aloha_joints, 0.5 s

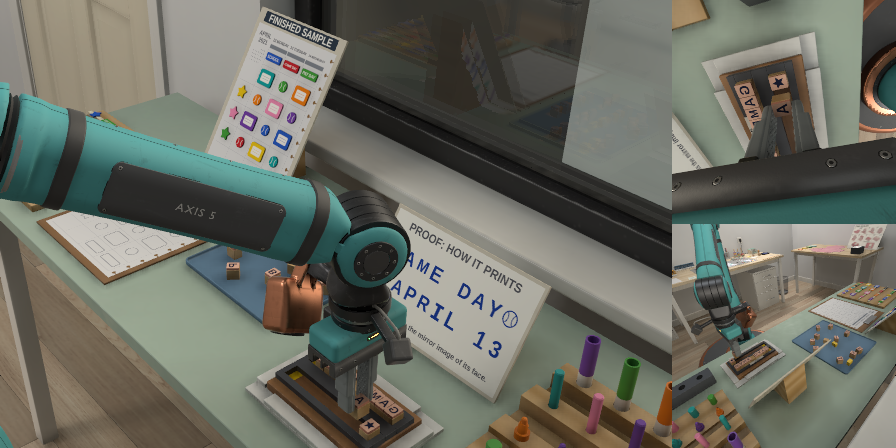R joints 41 -15 130 0 65 -114, 367 -263 811, 0 1 -100, -96 30 0, 19. Camera -314 -647 1536, 72 44 -53, 53 -85 2
[0.714, -0.267, 2.273, 0.009, 1.136, -1.988, 0.17]

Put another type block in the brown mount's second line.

[0.712, -0.255, 2.299, -0.005, 1.094, -1.980, 0.00]
